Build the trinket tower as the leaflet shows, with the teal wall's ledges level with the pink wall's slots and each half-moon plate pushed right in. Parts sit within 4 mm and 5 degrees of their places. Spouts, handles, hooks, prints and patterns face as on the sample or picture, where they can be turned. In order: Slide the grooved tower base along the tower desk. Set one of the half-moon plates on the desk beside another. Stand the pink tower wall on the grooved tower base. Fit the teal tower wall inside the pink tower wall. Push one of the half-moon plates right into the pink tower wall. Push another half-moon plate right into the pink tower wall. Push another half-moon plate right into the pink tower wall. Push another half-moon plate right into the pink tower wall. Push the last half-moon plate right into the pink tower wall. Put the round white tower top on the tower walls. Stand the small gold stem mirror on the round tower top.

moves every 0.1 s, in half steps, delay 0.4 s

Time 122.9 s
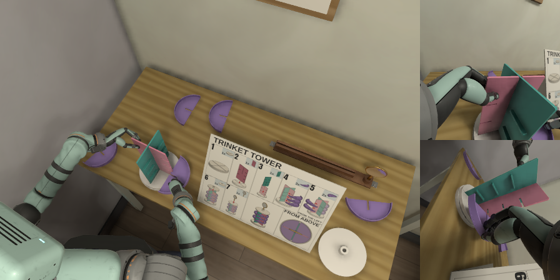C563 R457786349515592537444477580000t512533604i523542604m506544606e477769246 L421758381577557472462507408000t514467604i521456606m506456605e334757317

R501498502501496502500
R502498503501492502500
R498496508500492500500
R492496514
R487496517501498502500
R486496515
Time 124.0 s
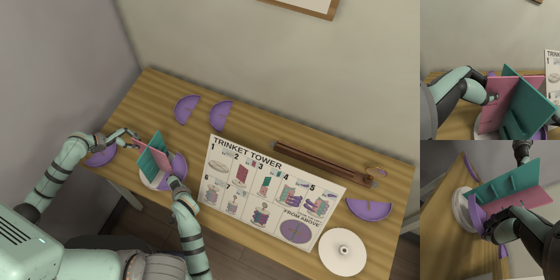C563 R455786353512592538441476577000t512533604i523542604m506544606e479770252 L421758381577557472462507408000t514467604i521456606m506456605e334757317

hold
R495496499502502499500
R493496500502504499500
R490496503
R491498508501502502500e501500509
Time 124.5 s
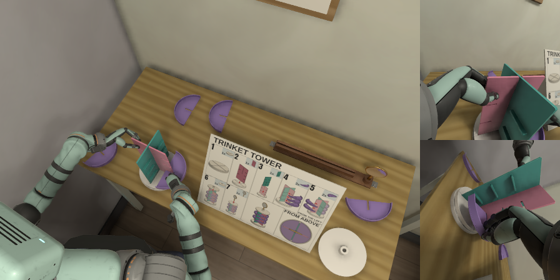C563 R454786355512592538441476577000t512533604i523542604m506544606e479770253 L421758381577557472462507408000t514467604i521456606m506456605e334757317

R488498507501504502500e503500510
R486496504500504500500e500500507
R488496503e499502505
hold
hold
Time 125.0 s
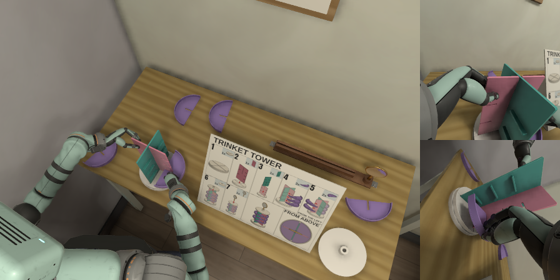C563 R452786356513591539443475578000t512533604i523542604m506544606e477771253 L421758381577557472462507408000t514467604i521456606m506456605e334757317

hold
Re518496503 Lt502473486i495515493
Re556486513
Re583478523
Re589472529 L500504496
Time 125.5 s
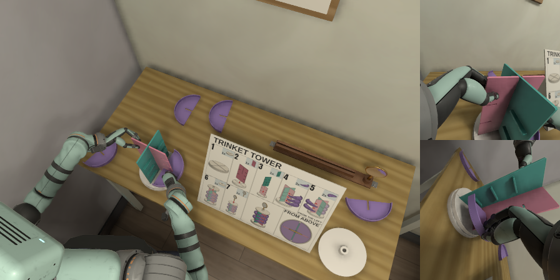C563 R451786356514591538444475579000t512533604i523542604m506544606e477771255 L421758381577557472462507408000t514467604i521456606m506456605e334757317

Re585466534
Re577462536
Re551470528
hold
hold
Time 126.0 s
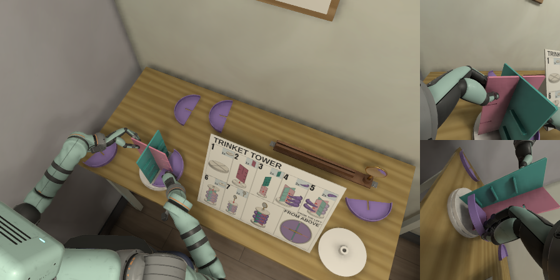C563 R451786356514591538444475579000t512533604i523542604m506544606e492767259 L421759381577557472462507408000t514467604i523456606m506456605e334757317

hold
R501498497t502515495i497495498m498491496
R502498496t500499500i500499500m500499500
Ri500501500m500501500
R502496496t500499499i500501499m501501499
R502496496504492500500t500499499i500502499m500502499
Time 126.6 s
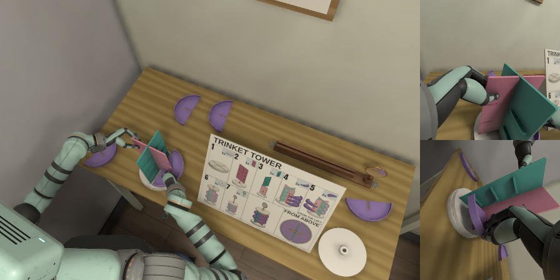C563 R451786356514591538444475579000t512533604i523542604m506544606e503761264 L421759380577557472462507408000t514467604i523456606m506456605e333757316

R503498498506486499500t500498500i500503500m500502499
R503498501511478498500t500491500i501509501m500510499
R503496501513472499500t500487501i499516501m499515499
R503496501515468498500t500486500i498517501m499516499
R504498502515468498500t500491500i498511501m499510500
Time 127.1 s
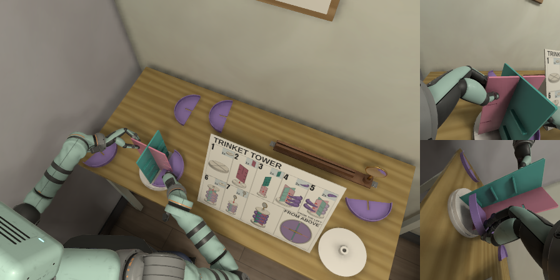C563 R451786356513591540442474577002t513531604i523544604m507547606e504760264 L421759380577557472462507408000t514467604i523457606m506456605e333757316

R504498502515468498500i498505500m500504500
R504496502516468500500i498501500
R504496502516468500500
R504496502515468498500
R504498502515468498500
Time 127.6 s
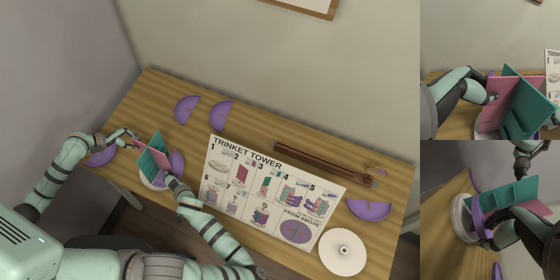C563 R452786357503585553424468556033t512517605i522562605m506563605e516750267 L421759380577557472462507408000t514467604i523457606m506456605e333757316

R504498502515468498500
R504496502513468499500
R505496504512472497500
R502496503509478499500
R495496503504486500500
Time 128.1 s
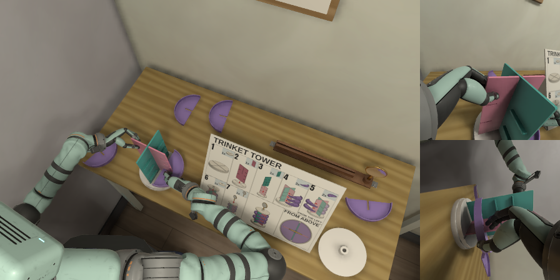C563 R452785358486576564411463526036t512515604i520563605m506564605e527735277 L421759380577557472462507408000t514467604i523457606m506456605e333757316

R489498504502492499500
R483498507
R480498509
R479500508t501503500
R484500505t501504500
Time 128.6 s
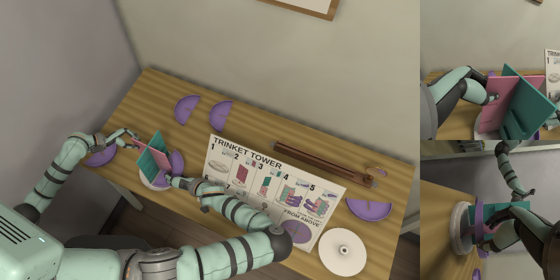C563 R452785360473570566407462501036t512515604i520563605m506564605e530723288 L421759380577557472462507408000t514467604i523457606m506456605e333757316

R490500503t502505500
R494498501501500502500t502506500
R496498500
Rt502506500
hold
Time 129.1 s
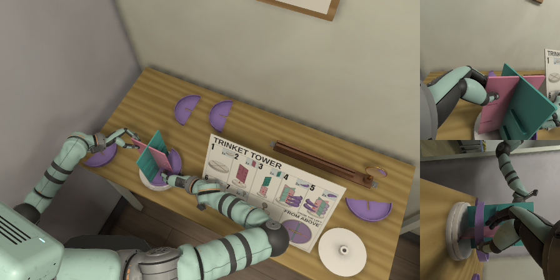C563 R449785362472570566407463500039t512512605i520563605m506564605e528725291 L421759380577557472462507408000t514467604i523457606m506456605e333757316

Rt502506499 Lt503473486i493516493
hold
R494498501
R490498503
R486498504
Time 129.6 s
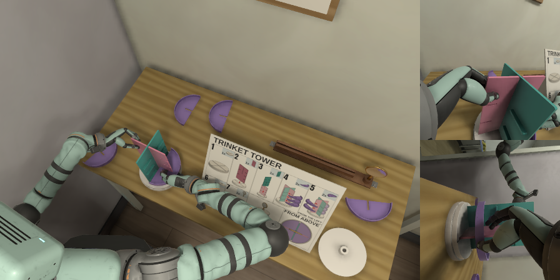C563 R449785362472569566407463500037t512514605i520563605m506564605e528725291 L421759380577557472462507408000t514467604i523457606m506456605e333757316

R484496505
R485496506t502503500
R487498505
R488498503
R489498502t501504500
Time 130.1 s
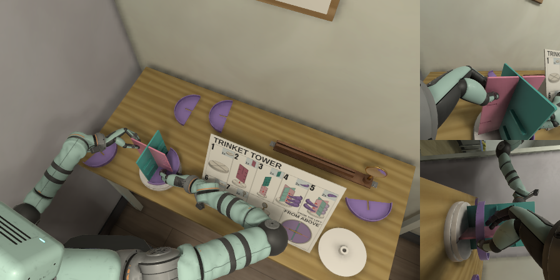C563 R447785363472569566407463500035t513516604i520563605m506564605e527726292 L421759380577557472462507408000t514467604i520456606m506456605e333757316

hold
hold
R502496499t501504500i500499500m500499500
R509492495t500505500
R509478495t500507499i500497500m500497499 L501504497
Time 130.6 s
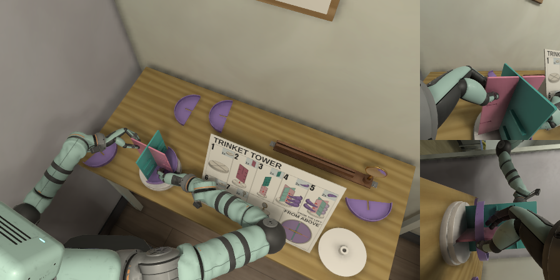C563 R445785364472569566407463500037t513514604i520563605m506564605e526727293 L421759380577557472462507408000t514467604i520456606m506456605e333757316

R503462494t500507499i500496500m500496499
R494460485496500500500t500507499i500496500m499495500
R482464473488502500500t500506499i500496500m499495500
R459470454479502500500t499496501i500501500m500501501
R440472437472502500500 L499502498
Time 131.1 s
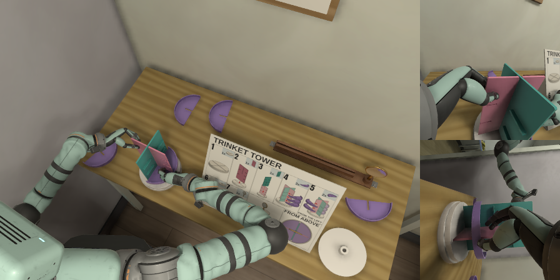C563 R447782363472569566407462500030t513519604i520561605m506562605e528725293 L421759380577557472461507408000t514467604i520456606m506456605e333757316

R427476431468504498500
R420482433468506498500
R412492440472508496500
R409500451476512495500
R408512473486516492500
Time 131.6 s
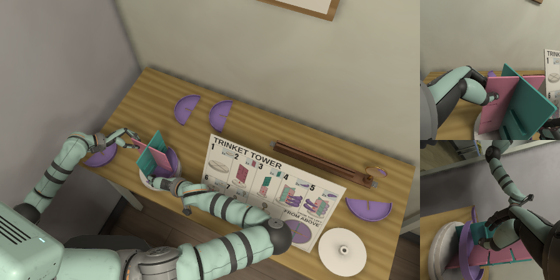C563 R437774351473580554407464508028t512519604i520560605m505560605e529721292 L421758380577557472461507408000t514467604i520456606m506456605e333757316

R407524496494520490500
R409534518500522488500
R411540538506524487500
R418542555509526488500
R427540566510528489500
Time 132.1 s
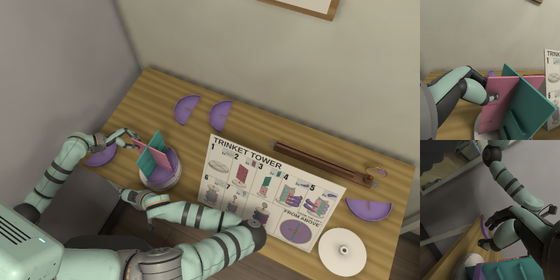C563 R416775339481590539408470524030t512518605i520560605m506561605e515742297 L421758380577557472461507408000t514467604i520456606m506456605e333757317

R433534576509530492500
R440528584504530495500
R446520590500530500500e404494533
R450516594496530505500e408482540
R458514591492530507500e416476539
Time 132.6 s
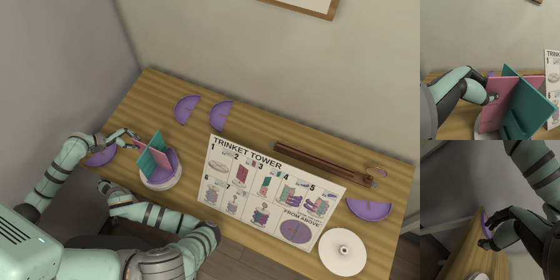C563 R391786353502589545414478547030t512518605i520560605m506561605e483762300 L421758380577557472461507408000t514467604i520456606m506456605e334757317

R467516582491526508500e427470538
R480520558494518506500e456470535
R494524534498510504500e483474531
R500516516
hold
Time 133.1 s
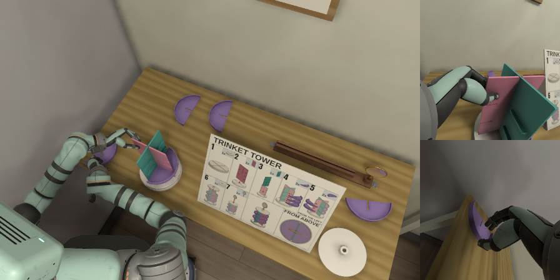C563 R377792377512592538432480570030t512518605i520560605m506561605e456760309 L421759380577557472461507408000t514467604i520456606m506456605e334757316

R503498501500500500500 Lt502473486
hold
hold
hold
hold
hold
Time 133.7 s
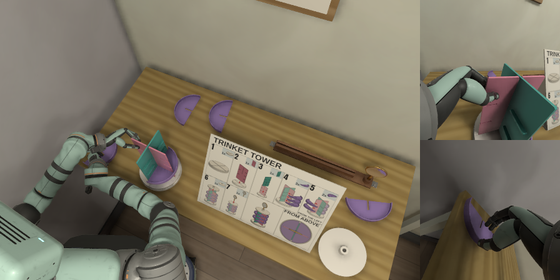C563 R375796383512593535437480575030t512518605i520560605m506561605e449755315 L421758380577557472461507408000t514467604i520456606m506456605e333757316

R502498499
hold
R502498499
hold
R502498499
R502500499t500504500i500498500m500497500
R502510499t500506500i500496500m500495500
R502522499i500496500m500495500
R500526500t500505500i500496500m500495500
R500524500498502501500t500504500i500496500m500495500e498494508
R502514499t500505500i500496500m500495500e502492511
